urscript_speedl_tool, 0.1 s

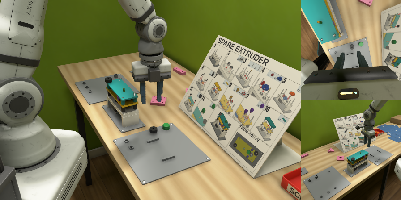R 2 444 823, 0 100 1, 97 0 25, 39. Base. Camera 568, 0 48 88, 100 0 0

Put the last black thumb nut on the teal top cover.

speedl(in_tool([-0.017, 0.014, 0.163, -0.05, -0.03, -0.56]), a=5)
rq_move(165)
set_base([0.000, 0.000, 0.00])
